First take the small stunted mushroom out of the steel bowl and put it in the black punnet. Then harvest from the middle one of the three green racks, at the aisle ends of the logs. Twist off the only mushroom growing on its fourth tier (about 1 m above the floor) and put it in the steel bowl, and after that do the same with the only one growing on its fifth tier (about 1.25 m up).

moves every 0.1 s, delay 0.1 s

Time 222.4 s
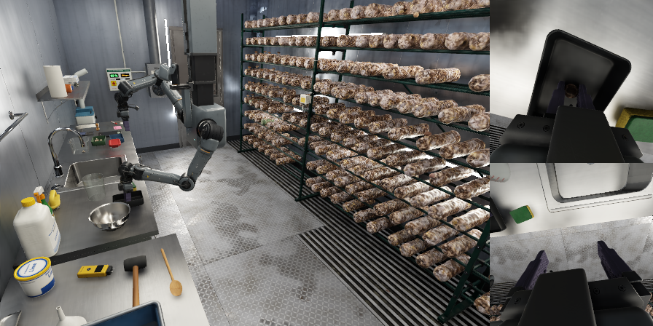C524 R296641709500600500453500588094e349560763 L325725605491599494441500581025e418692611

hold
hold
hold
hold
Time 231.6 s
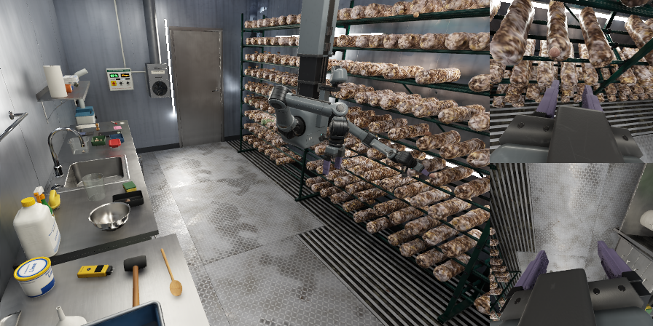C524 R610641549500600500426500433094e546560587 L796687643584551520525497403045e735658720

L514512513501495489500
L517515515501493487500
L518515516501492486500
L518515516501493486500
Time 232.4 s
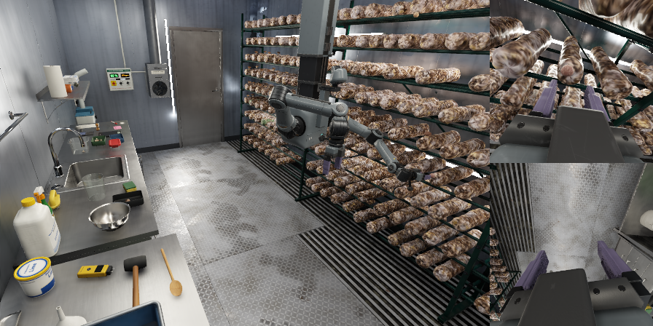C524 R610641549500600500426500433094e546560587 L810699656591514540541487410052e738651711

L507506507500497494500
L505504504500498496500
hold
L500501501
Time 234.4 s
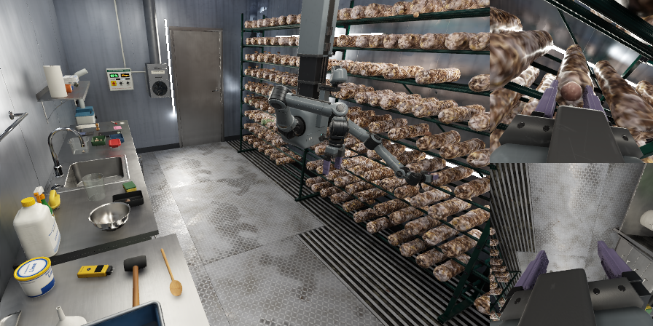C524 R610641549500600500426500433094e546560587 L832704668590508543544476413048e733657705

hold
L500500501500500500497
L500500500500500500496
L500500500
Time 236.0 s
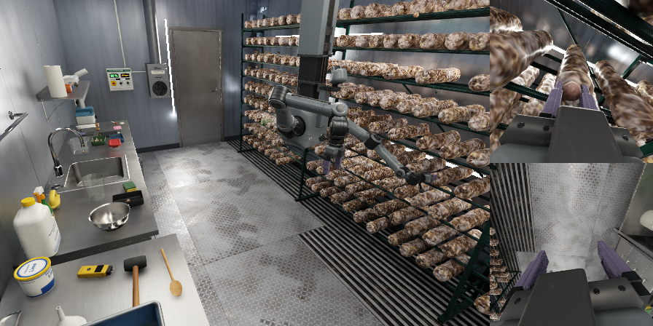C524 R610641549500600500426500433094e546560587 L832704668590508543544476413033e733657705

L500500500507501503496
L500500500514501506508
L501499500520502509500
L500500499525502512500
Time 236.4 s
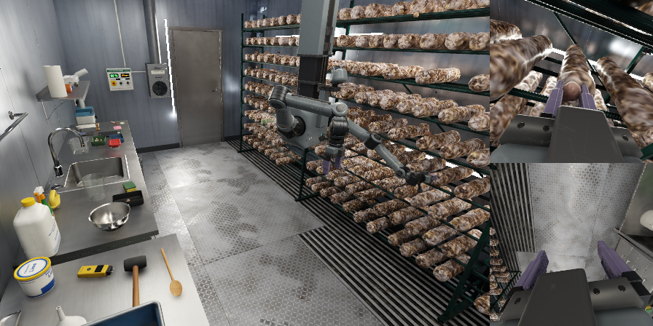C524 R610641549500600500426500433094e546560587 L832705668590508543543497410032e734656705

L500500500531502515500
L500500500533503516500
L500500500531503515500
L500500500528502513500
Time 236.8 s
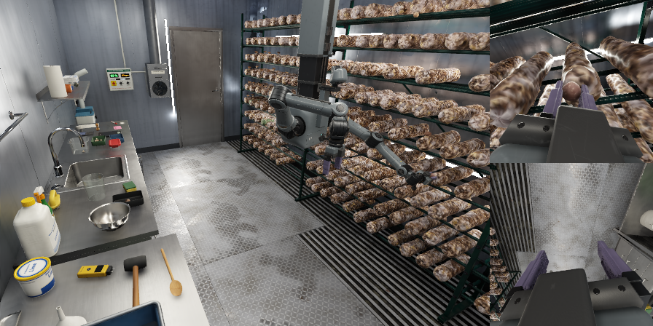C524 R610641549500600500426500433094e546560587 L832704668590508543534548419032e735653705

L500500500523502510500
L500500499517502508500
L499500499509501505500
L497499498
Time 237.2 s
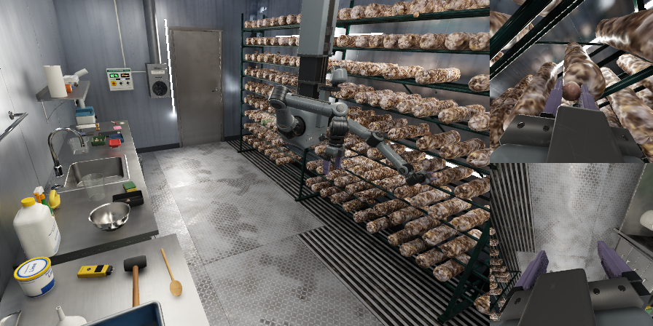C524 R610641549500600500426500433094e546560587 L832705667590508543525571434032e735652704

L494499497e501497499
L490498496
L484496492
L479494490
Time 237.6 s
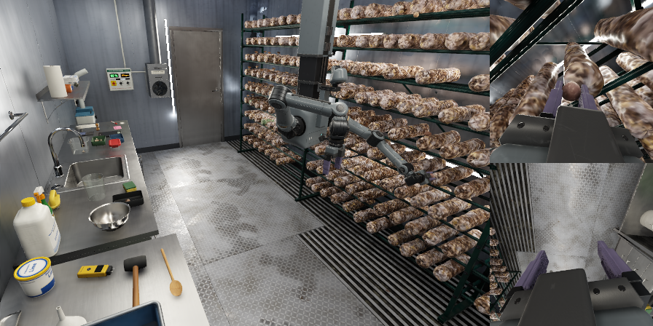C524 R610641549500600500426500433094e546560587 L828703665590509543524571434032e736651706

L475493484498500502500
L471492477495500504500
L469491471492499506500
L468492466490499507500
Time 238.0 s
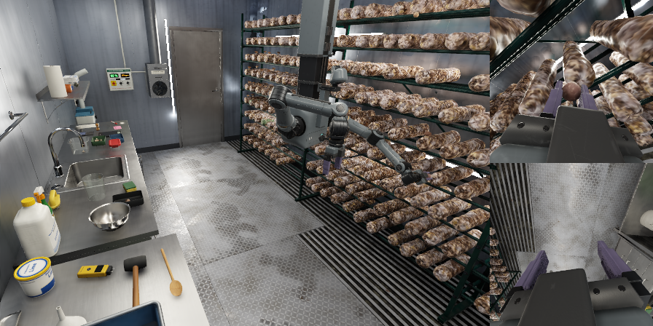C524 R610641549500600500426500433094e546560587 L815700655589517542521567429032e737651708

L468493462488500509500
L467495461487500510500
L466495461486500510500
L465495461486500510500
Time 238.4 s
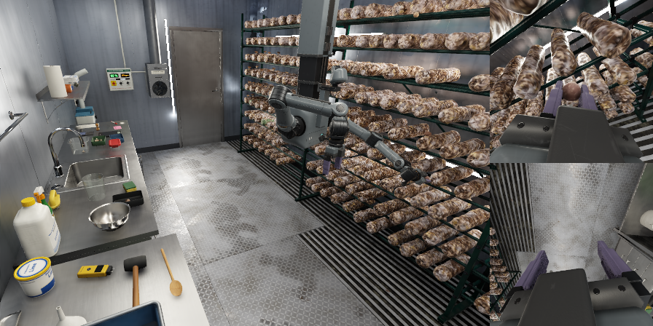C524 R610641549500600500426500433094e546560587 L801697638585538537512554417032e733655703

L464494463486499511500
L463494464486499511500
L461494465486500510500
L460494466486500510500
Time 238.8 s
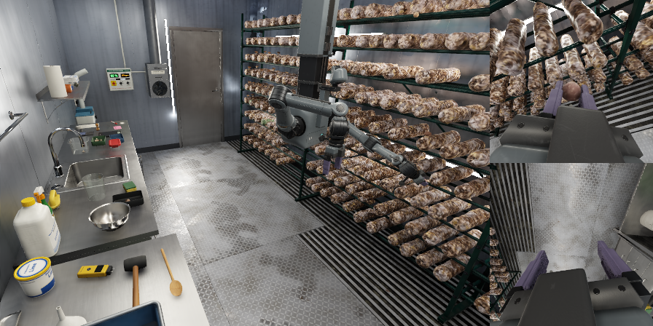C524 R610641549500600500426500433094e546560587 L784695622577558527505536407032e727661696

L459493468486500511500
L458493470487500511500
L458493471487500510500
L459494473487500510500
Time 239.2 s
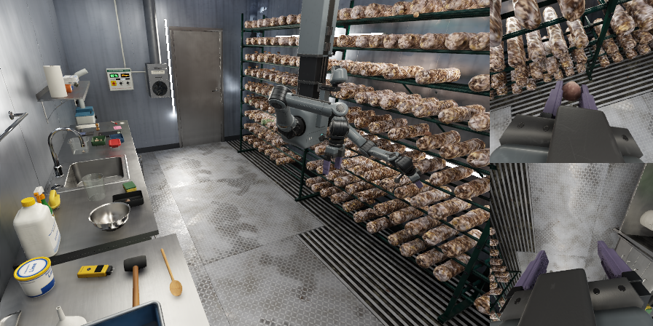C524 R610641549500600500426500433094e546560587 L766691608566574513501516401032e719667690

L464494477488500509500
L471495482491500507500
L480496488494500505500
L487498493496500503500
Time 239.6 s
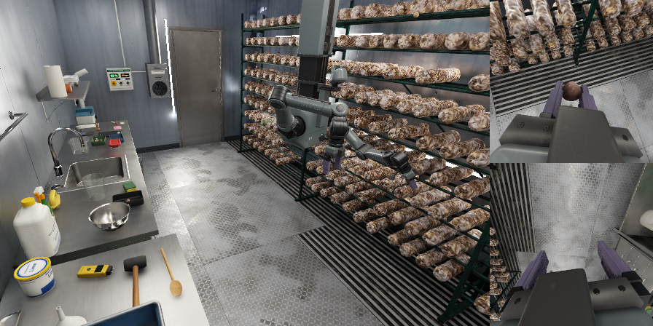C524 R610641549500600500426500433094e546560587 L753689599558582501500502400032e712670685

L494499497498500501500
hold
L500500499
hold
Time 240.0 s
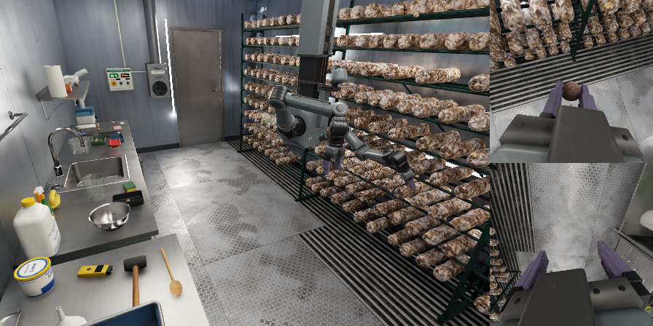C524 R610641549500600500426500433094e546560587 L751689599557582500500500400032e711671685

hold
B500497497
B500492492
B499487487
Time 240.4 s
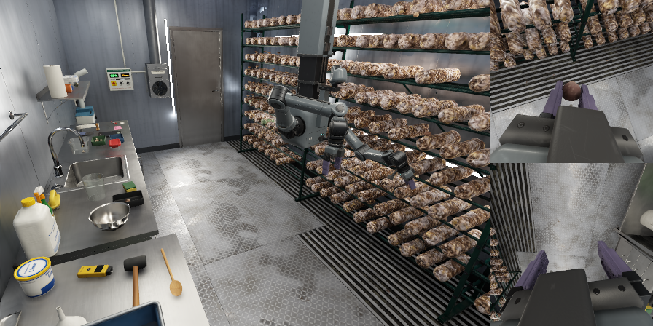C524 R608641548500600500425500434094e544560586 L749689596557582499499500400032e710671683

B498481482
B498476476
B498471471
B497466466
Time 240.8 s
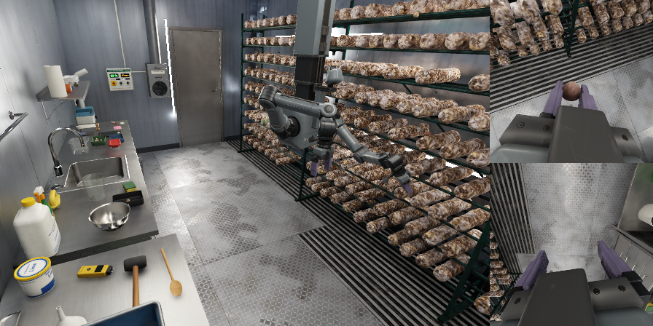C524 R589641542500600500421500439094e528560585 L734689580557582495492500400032e701671670

B496461461
B496457456
B496453452
B495449449
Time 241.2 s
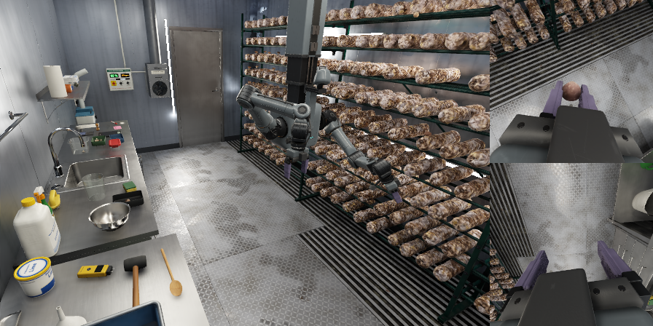C524 R554641535500600500413500450094e499560586 L702689554556582488479500402032e682670647

B494445445
B493441441
B493438438
B493436436
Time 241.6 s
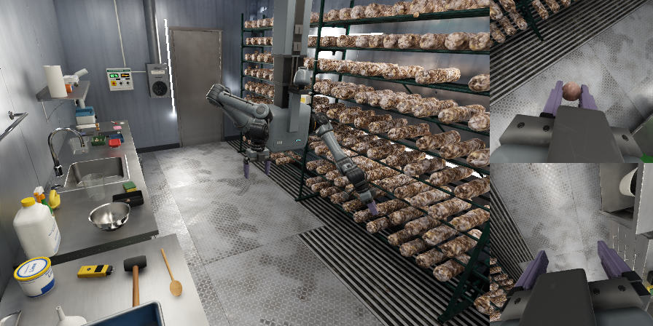C524 R505641533500600500406500467094e460560593 L654689525552582478462500408032e650670620

B492434433
B492432431
B492430430
B491429428
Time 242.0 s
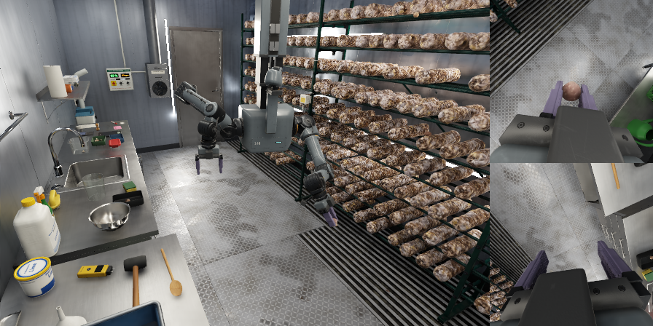C524 R448641542500600500401500487094e416560610 L592689503547582468443500418032e608670596

B491428427
B491427427
B491427428
B491428428
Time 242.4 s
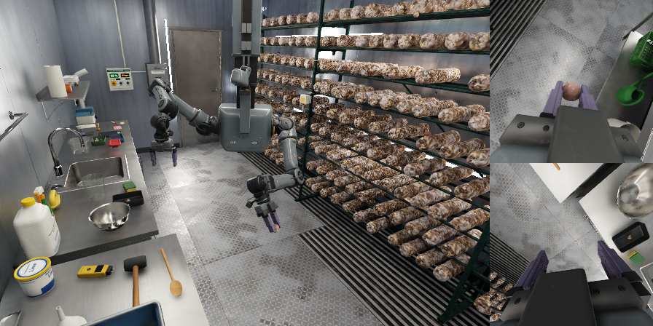C524 R390641565500600500400500510094e375560638 L522689494538582458426500433032e559670582

B491430429
B492431430
B492432431
B492434433
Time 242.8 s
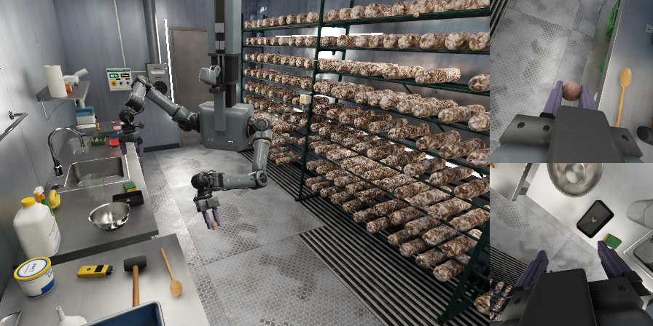C524 R341641599500600500405500531094e342560674 L454689501528582451413500450032e510670578

L500500501500500501500 B493437436
B493439439
B494442442
B494446446
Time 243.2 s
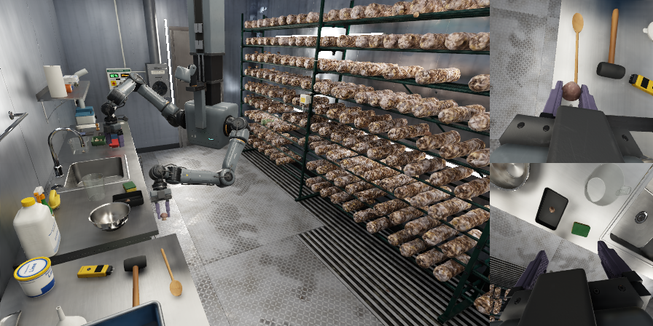C524 R305641637500600500413500549094e320560710 L397689519518582446405499468032e466671584

B495450449
B495454453
B496458458
B497462462
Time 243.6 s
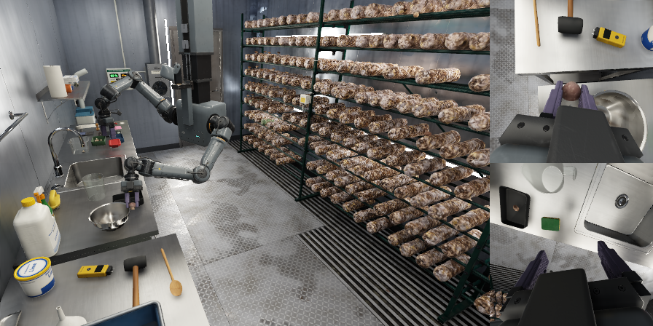C524 R283641670500600500421500561094e308560740 L357689540510582444402499482032e435671595

B497467467
B498472472
B498477477
L501500499 B499482482
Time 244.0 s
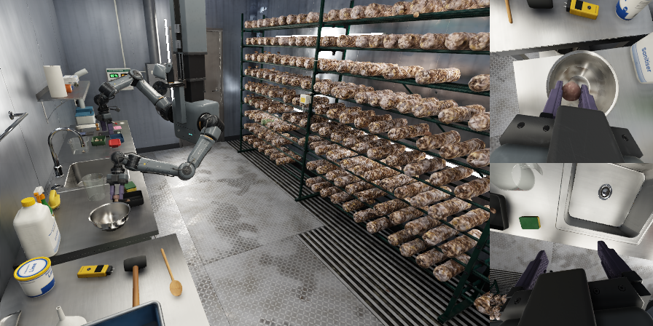C524 R271641692500600500427500568094e303560759 L333689556505582444400499491032e416671603

B499488488
B500493493
hold
hold
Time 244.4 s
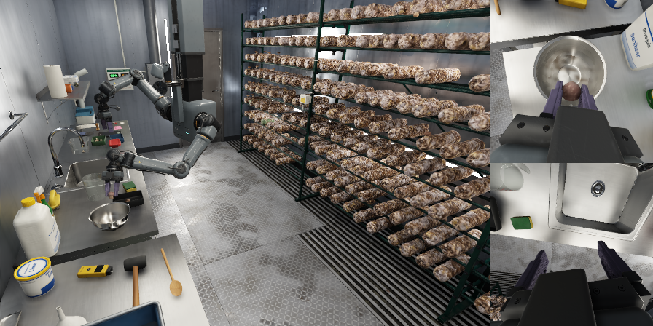C524 R268641698500600500428500570094e302560765 L327689561503582443400499493032e411671606

hold
hold
hold
hold
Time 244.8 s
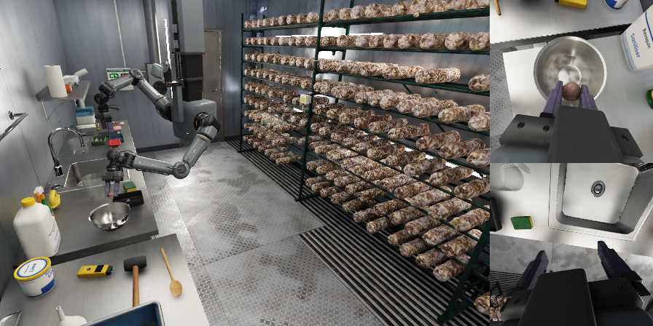C524 R269641698500600500428500570094e302560764 L328689560503582444400499493032e411671606

hold
L500504497502500500500
L500510494504500500500
L501517490508500500500
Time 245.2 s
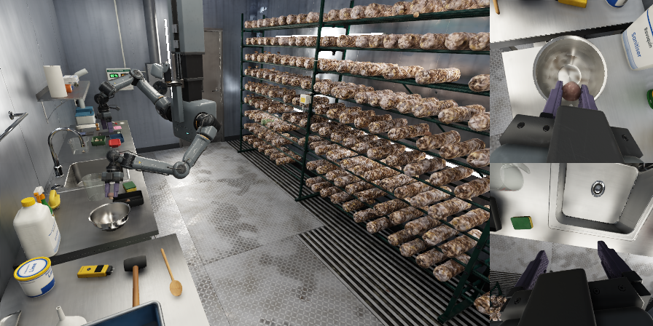C524 R269641698500600500428500570094e302560765 L327691559503584446400499493032e411671607

L501524485511500501500
L501531480514500501500
L501536478516500501500
L501536479516501501500
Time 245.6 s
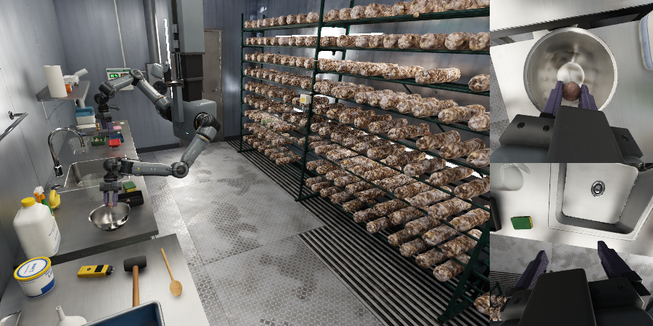C524 R269641698500600500428500570094e302560765 L328704551502594465400500493032e406671611

L501535481514501500500
L500531485510500500500
L500527489507500501500
L500521493
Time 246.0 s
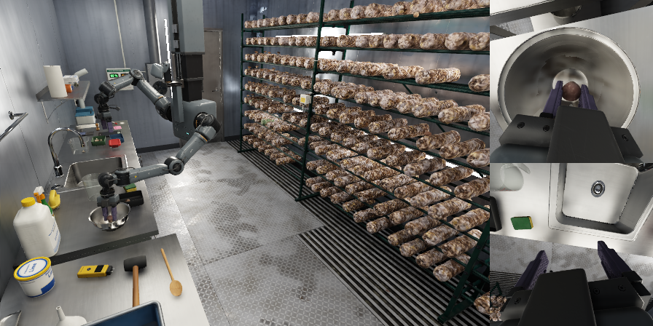C524 R269641698500600500428500570094e302560765 L328718544501598482400500494032e400664609

L501516496501500500500
L500510497
L500506498
L500503499
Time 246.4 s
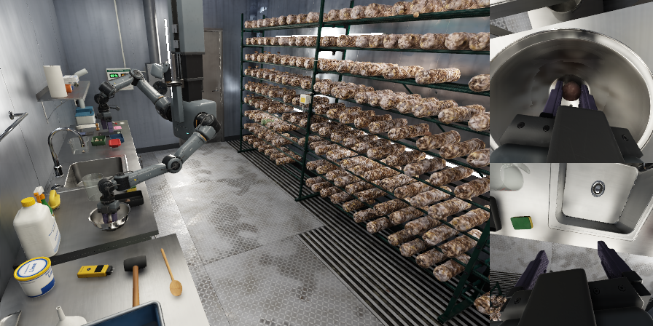C524 R269641698500600500428500570094e302560765 L328724543501598483400500494032e398662609

hold
hold
hold
hold
